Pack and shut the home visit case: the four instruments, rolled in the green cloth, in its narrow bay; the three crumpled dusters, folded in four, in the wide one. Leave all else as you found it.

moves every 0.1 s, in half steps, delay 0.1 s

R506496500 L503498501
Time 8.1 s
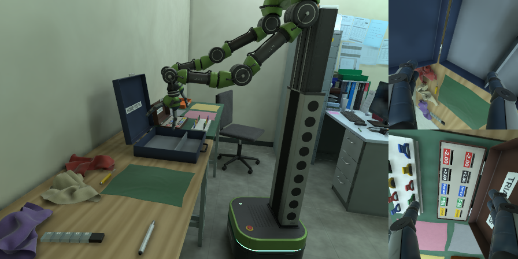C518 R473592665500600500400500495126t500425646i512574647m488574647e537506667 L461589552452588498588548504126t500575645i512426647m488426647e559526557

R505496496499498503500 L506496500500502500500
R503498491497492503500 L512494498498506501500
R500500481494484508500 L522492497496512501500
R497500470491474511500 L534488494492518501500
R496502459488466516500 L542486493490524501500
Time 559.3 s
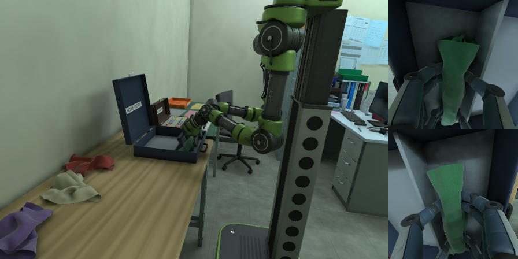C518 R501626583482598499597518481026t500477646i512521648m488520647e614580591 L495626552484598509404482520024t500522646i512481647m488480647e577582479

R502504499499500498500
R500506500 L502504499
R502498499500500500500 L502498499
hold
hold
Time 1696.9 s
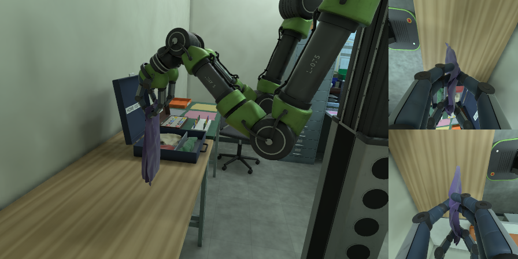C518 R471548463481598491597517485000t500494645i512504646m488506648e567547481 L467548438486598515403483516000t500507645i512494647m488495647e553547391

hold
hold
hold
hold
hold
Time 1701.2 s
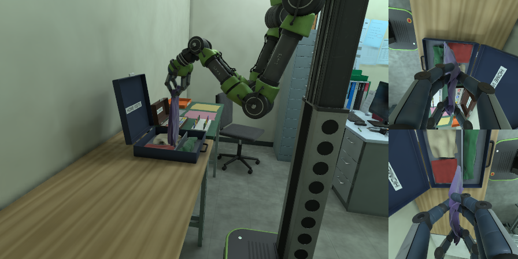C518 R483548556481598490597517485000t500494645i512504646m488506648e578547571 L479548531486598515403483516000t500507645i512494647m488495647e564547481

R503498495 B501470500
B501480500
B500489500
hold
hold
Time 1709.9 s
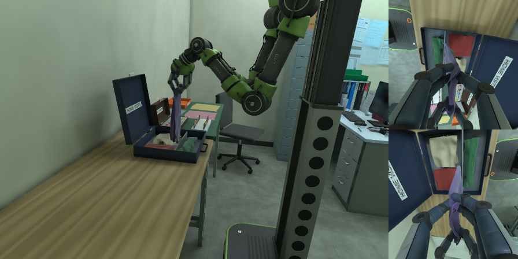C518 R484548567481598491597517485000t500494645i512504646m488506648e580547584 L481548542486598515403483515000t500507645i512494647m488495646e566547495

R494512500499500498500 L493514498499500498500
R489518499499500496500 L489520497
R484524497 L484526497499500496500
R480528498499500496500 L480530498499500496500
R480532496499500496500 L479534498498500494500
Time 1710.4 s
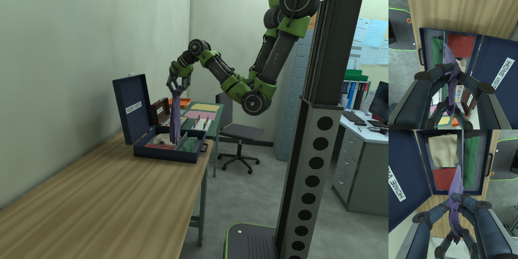C518 R483550566483598490598516485000t500494645i512504646m488506648e580547584 L479551542487598515402484515000t500507645i512494647m488495646e566547495

R478532497498500494500 L479534498
R478532497 L480534498499500496500
R478532497499500496500 L480534498499500496500
R480530498501500496500 L480532498499500496500t500474485i500523488m500520490
R483528499t500528483i500479489m500474486 L483530499t500479489i500519491m500515492
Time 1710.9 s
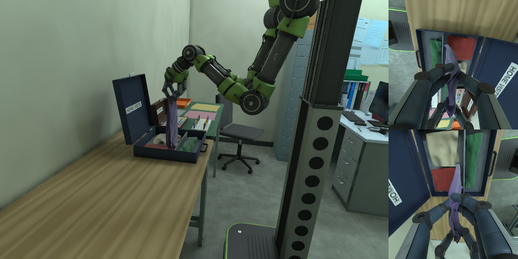C518 R478557566486598489598512485000t500494645i512504646m488506648e577546584 L474558542490599514402488516000t500507645i512494647m488495646e564547495

R484524501t500523487i500483492m500478489 L483526499499500498500t500484493i500515494m500511495
R484520501t500517491i500488494m500482492 L485522500
R484516501t500515492i500489495m500484492 L485518500
R484516503 L486516502i500515493
R482516504 L482516504
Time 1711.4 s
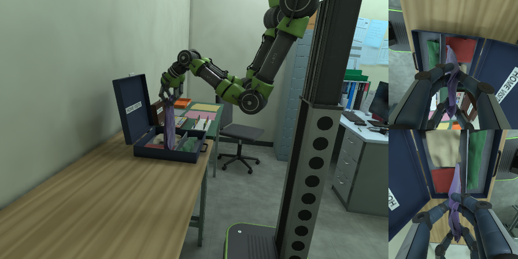C518 R474562566488599490598510485000t500493645i512504646m488506648e575545584 L471564542492599513402490516000t500507646i512494648m488494647e563546495

R480518504 L480516502
R476516503m500484493 L476516503
R474516504 L476516503
R472516505 L474516504
R470516505 L474516504
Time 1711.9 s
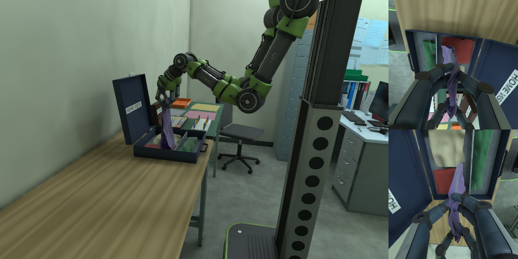C518 R469566567488599490598510485000t500493646i512504646m488506648e573544584 L466568542492599513402490516000t500507646i512494648m488494647e560545496

R470518505 L472516505
R472518505 L474516504
R480512502 L482512502
hold
hold
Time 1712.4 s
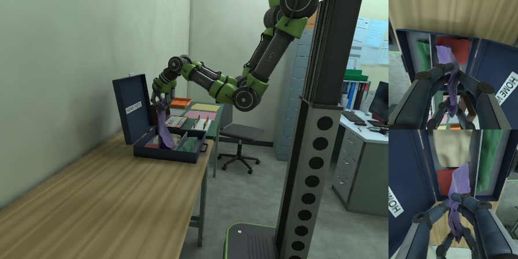C518 R463570567488599490598510485000t500493646i512504646m488506648e569543584 L460571543492599513402490516000t500507646i512494648m488494647e557544497

L502498499
hold
hold
hold
hold
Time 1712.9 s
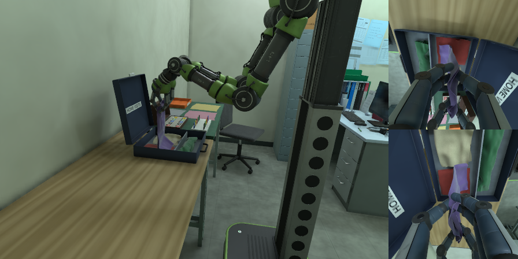C518 R463570567488599490598511485000t500493646i512504646m488506648e569543584 L460571543492599513402490516000t500507646i512494648m488494647e556544497

R492508502 L492508501
R482516504 L484516503
R474524504 L476524503
R472526505 L472526505
R470528505 L470526503
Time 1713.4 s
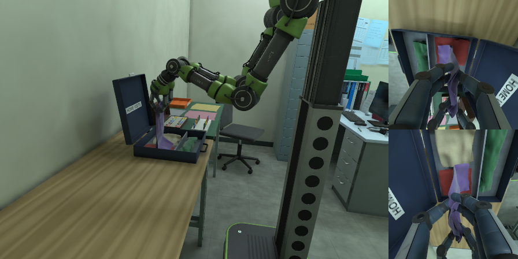C518 R460572568488599490598511485000t500493646i512504646m488506648e567542584 L458574544492599513402490516000t500507646i512494648m488494647e555543498

R472528505 L472526505
R472528505 L474524504
R472526505 L474524504
R472528505 L474526504
R472528505 L474528504
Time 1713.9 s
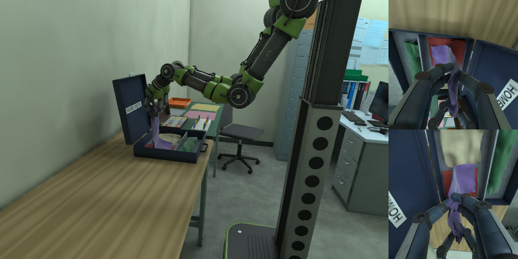C518 R453579569488599490598510485000t500493646i512504646m488506648e562539584 L451580545492599513402490516000t500507646i512494648m488494647e550541499

R472528505 L474528504
R474530504 L474528504501500502500
R474528504499500503500 L474528504
R474528504 L476526503
R475528506 L476528503501500502500
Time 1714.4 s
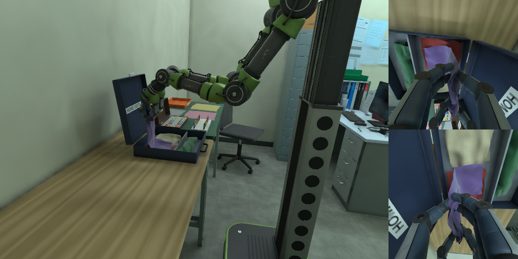C518 R448584570488599490598511485000t500493646i512504646m488506648e558537584 L446585546492599513402490516000t500507646i512494648m488494647e547539500

R475528506501500502500 L476528503
R476528503501500504500 L478526503501500504500
R478528503 L480526502
R480526502 L482524502
R482524504 L482524502
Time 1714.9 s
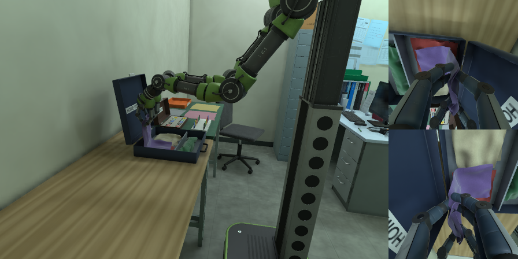C518 R442591571486599490598512485000t500493646i512504646m488506648e553534584 L440592546490599514402488516000t500507646i512494648m488494647e542536502

R484524503501500502500 L484522501501498502500
R486522502 L486522502
R488520502 L486520502
R490518503499502503500 L488516502499500503500
R490512503 L492514501
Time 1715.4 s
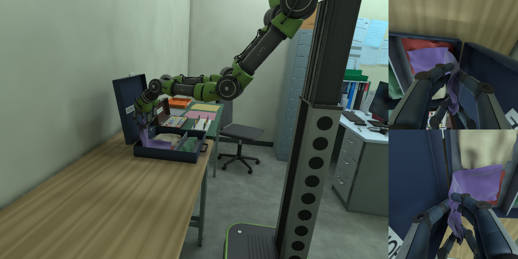C518 R439596571486598490598513485000t500493646i512504646m488506648e550532584 L437596547490598514402487515000t500507646i512494648m488494647e539534503

R494510502501500502500 L496508501
R498504501501500502500 L498504501501500502500
hold
hold
hold
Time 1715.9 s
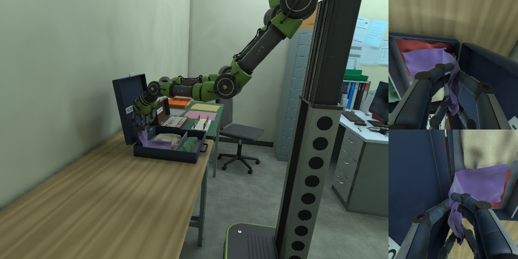C518 R437598571485598490598514485000t500493646i512504646m488506648e548530584 L435598547489598514402486515000t500507646i512494648m488494647e538533503

hold
hold
hold
R504496499
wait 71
R504500501 L504498501
R509500501 L508498499
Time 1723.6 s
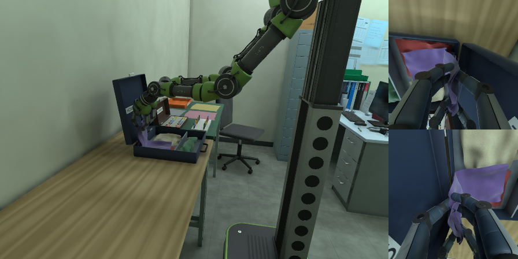C518 R437598571484598490598514484000t500493646i512504646m488506648e548531584 L435598547488598514402486515000t500507646i512494648m488494647e538533503

R513502500500498500500 L513500500
R517504501 L516502499
R521506500 L523506499500498500500
R525508500500498500500 L527508500
R527508500 L530508501500496500500
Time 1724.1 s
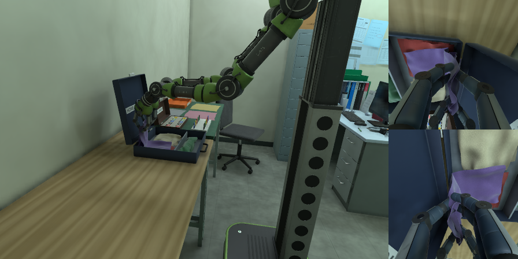C518 R439599571484598490598514485000t500493646i512504646m488506648e550532584 L437599547488598514402486515000t500507646i512494648m488494647e540534503

R532510500501496502500 L530506501
R532508502 L532506500501498502500
R534508502 L532508502501498502500
R532508502501498502500 L532508502501498504500
R532508502501498502500 L532510502
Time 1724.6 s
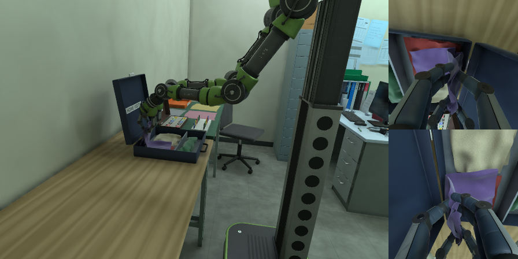C518 R445601572484598490598515487000t500493646i512504646m488506648e557537585 L443601547487598514402486513000t500507646i512494648m488494647e545538501

R532512502 L532510502501498502500
R532514502501498502500 L532512500501498502500
R530516501501498502500 L530514501
R530516501 L529518499499498503500
R527518500501498502500 L528518502
